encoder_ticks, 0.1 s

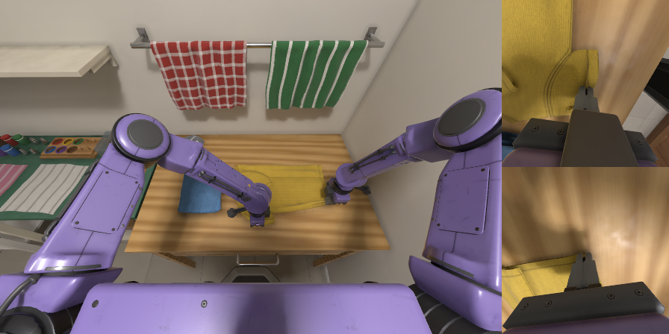R joints 122 20 -2 106 -29 -19 -71, 435 -335 815, 1 0 -100, -100 -1 -1, 3. L joints 103 -2 46 103 -72 -51 22, 351 -21 815, 0 -1 -100, -100 -2 0, 2. Torso joints 802. Base. Head 0 54. Camera 121 0 1508, 58 0 -81, 0 -100 0
3435,2280,2028,3256,1714,1832,1236,3,3215,2029,2570,3225,1228,1466,2303,2,802,0,0,2048,2048,2668

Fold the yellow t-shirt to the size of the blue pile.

3429,2282,2033,3246,1716,1825,1236,2,3211,2029,2569,3216,1231,1464,2295,2,802,0,0,2048,2050,2667
